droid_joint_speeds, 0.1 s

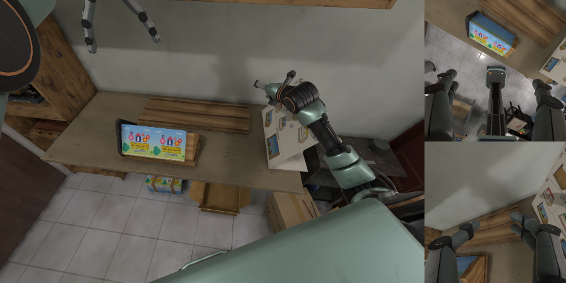R joints 10 42 114 23 -61 149, 630 -407 342, 86 -10 -49, -37 -78 -50, 53, tips 0 -36 145, 12 34 146, -12 35 146. L joints 115 -18 1 8 -114 110, 622 41 588, 0 0 -100, 0 -100 0, 126, tips 0 75 145, 12 -74 147, -12 -74 147. Torso joints 857. Base. Camera 126 -24 771, 58 -19 -79, -31 -95 0

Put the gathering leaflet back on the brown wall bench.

[-0.02, 0.03, 0.02, 0.01, 0.01, 0.03, 0.58, 0.000, 0.000, 0.000, 0.000, 0.000, 0.000, 0.000, 0.000, 0.000, 0.07, 0.00, -0.12, 0.02, 0.05, 0.00, 0.00, 0.000, 0.000, 0.000, 0.000, 0.000, 0.000, 0.000, 0.000, 0.000, 0.000, -0.087, -0.266, 0.04]
